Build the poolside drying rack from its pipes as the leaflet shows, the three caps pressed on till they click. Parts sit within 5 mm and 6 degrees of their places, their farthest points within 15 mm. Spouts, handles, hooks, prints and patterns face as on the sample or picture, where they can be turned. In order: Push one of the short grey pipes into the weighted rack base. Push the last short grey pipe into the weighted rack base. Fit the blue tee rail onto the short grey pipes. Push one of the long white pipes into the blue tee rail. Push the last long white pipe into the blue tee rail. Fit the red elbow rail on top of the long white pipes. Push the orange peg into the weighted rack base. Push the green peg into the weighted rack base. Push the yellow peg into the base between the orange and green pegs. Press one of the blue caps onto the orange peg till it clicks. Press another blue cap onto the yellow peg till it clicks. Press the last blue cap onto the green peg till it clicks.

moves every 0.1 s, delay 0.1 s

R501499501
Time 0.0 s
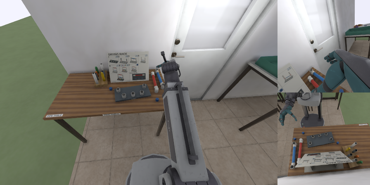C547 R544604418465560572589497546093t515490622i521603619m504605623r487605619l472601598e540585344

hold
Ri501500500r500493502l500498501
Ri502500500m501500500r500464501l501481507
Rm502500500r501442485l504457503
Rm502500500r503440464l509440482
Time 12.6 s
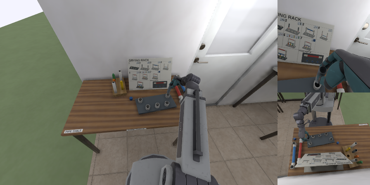C548 R568648401461592511528500596019t515527622i524561623m506562622r492528565l483531557e576606344

R501502500498500500500
R501505500496500500500
R501508500496500499500
R500509499497500499500
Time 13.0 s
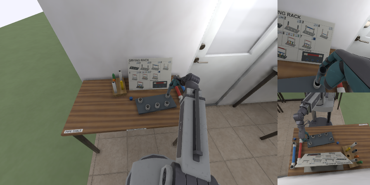C548 R568650401462592508528503596019t515527622i524561623m506562622r492528565l483531557e577607345

R500509499498500500500
R500507499
R501506499
R500505499
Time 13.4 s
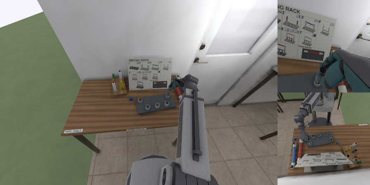C548 R568655401462592506528506596019t515527622i524561623m506562622r492528565l483531557e577609346

R500503499
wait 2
R500498499
hold
Rt502518494i498493498r500501498
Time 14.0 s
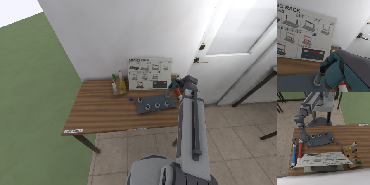C548 R568656401462592506528505596019t515527622i524561623m506562622r492528565l483531557e577610346

hold
Rt501511497i499496499m500496499r500500499
Rt500502500i500499500m500499500r500499500l501500500
Rt500499500i501500500m500501500l501500500
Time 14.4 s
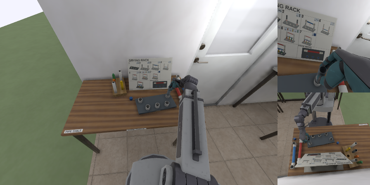C548 R568656401462592506528505596020t515527622i523562623m506563622r492529564l483531557e577610346

Rt500499500l499500500
Rt500499500i500501500m500501500l499500500
Rm500501500
Rt500496499i500504500m500504499l501500500
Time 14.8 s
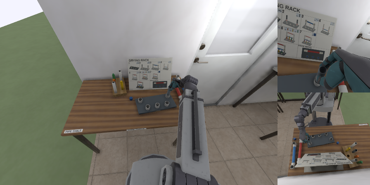C548 R568656401462592506528506596024t515525623i524563623m506564623r492528565l483531556e577610346

Ri500508500m500506500r499501505l501499505
Rt500498500r499501506l500499507
Rt500501500r499503510l499500507
Rt500502500m501502500r500502506l500501505
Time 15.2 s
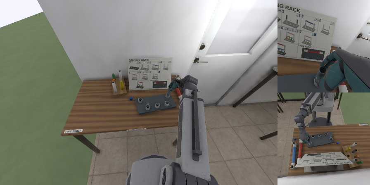C548 R568656401462592506528506596033t515522622i524570623m506570623r492529570l483530561e577610346

Rr500502505l500502508
R499497499501500501500t500498500i500503500m500504500r500501503
R494492499501499503500t500496500i500505500m500505500
R489489498502497505500
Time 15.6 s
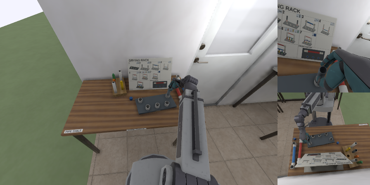C548 R568655401461592506527505596035t515522622i524572623m506573623r492531578l482532569e577610346

R487489498504495509500
R487490497505494512500
R485492494505493514500
R482494492505493514500
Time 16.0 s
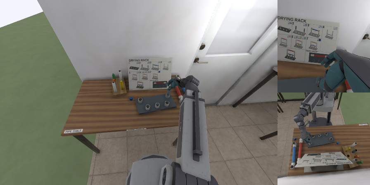C548 R561651400448585507519503598041t515520622i524576623m506576623r492531578l482532570e578610345

R482496493505494512500
R486498495504495510500
R493503497502497506500
R498508499500499503500
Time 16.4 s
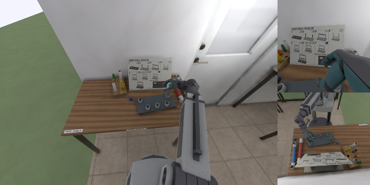C548 R554650398434575507511500599041t515519622i524576623m506576623r492531578l482532570e579615342

R500510500
R500513499l499501502
R499516499
R499517499
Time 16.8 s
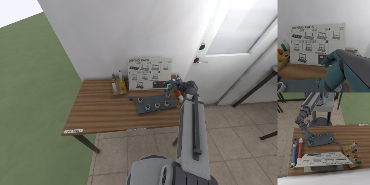C548 R554654398435576507511499599041t515519622i524576623m506576623r492531578l484532569e579618343

R499517499
R498517499l497502503
R498516499
R498514499l497502504
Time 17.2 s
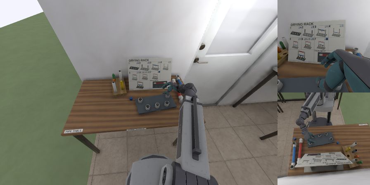C548 R554659399436576508511499599042t515519622i524576623m506576623r491531578l484532569e579622343

R497514499r500500499
Rl497502505
Rl496502506
hold
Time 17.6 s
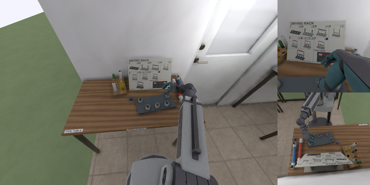C548 R555659399438578509511497599042t515519622i524576623m506576623r491531579l484532569e579622343

R497508499r501500498l495502506
R497497500
R494489501r501499497
R487486503499499506500l497501503
R478487504499498503500r500500499l501500499
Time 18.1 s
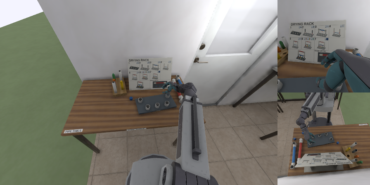C548 R553657399436576508511499599042t515519622i524576623m506576623r491532578l479534574e578620343

R466489507499496501500r500500501l503499497
R457490511500495500500r500500501
R451491513500494499500
R448491513500492498500l501499498
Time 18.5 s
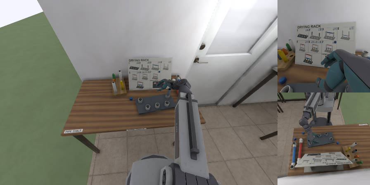C548 R540653402434575504506500600042t515519622i524576623m506576623r491531578l480533572e569617347

R447491513501491498500
R447490514501491498500l501500499
R446490514501491497500
R447489514501491497500
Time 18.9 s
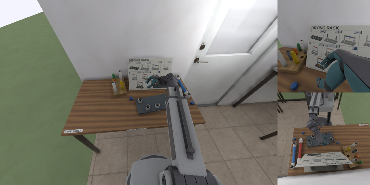C548 R517650408437578495493500600042t515519622i524576623m506576623r491531578l481532571e553613357

R448489514501490497500
R448489514501490497500
R447490513501491498500
R447491513501491498500
